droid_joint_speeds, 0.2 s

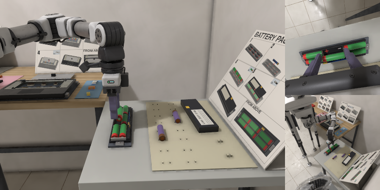R joints -75 96 88 125 84 88 126, 623 81 54, 0 0 -100, -7 100 0, 64. Torso joints 619. Camera 739 -548 340, -5 93 -35, 100 4 -2

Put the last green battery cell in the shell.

[-0.04, -0.02, 0.03, 0.07, 0.03, -0.02, -0.03, 0.46, 0.000]
